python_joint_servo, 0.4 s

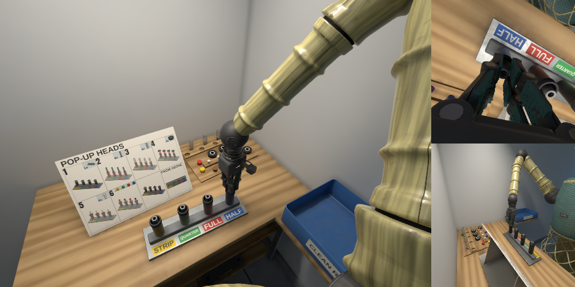R joints 149 29 11 134 -64 -34 39, 527 -256 153, 0 0 -100, -27 96 0, 13. Torso joints 652. Base. Camera 130 -34 712, 72 -30 -63, -38 -93 0
arm.servo_j([2.599, 0.500, 0.191, 2.341, -1.123, -0.591, 0.682])
arm.gripper.move(0.013)
torso.move(0.652)
base.move(0.000, 0.000, 0.000)

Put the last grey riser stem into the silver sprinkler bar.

arm.servo_j([2.583, 0.487, 0.182, 2.340, -1.134, -0.568, 0.691])
arm.gripper.move(0.006)
